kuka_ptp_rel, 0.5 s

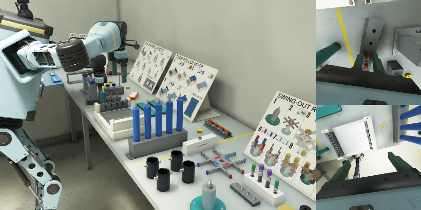R joints 133 72 -101 117 -78 98 -135, 395 -366 1093, 0 0 -100, 0 -100 0, 110. L joints 83 25 -83 101 66 -91 57, 431 80 851, -1 1 -100, 30 95 1, 25. Torso joints 467. Base. Camera -63 -1651 1508, 42 82 -38, 89 -45 0

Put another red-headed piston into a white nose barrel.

L: PTP_REL {A1 0.15, A2 -0.04, A3 0.14, A4 0.01, A5 0.20, A6 -0.20, A7 -0.01}
L: GRIP(0.5)
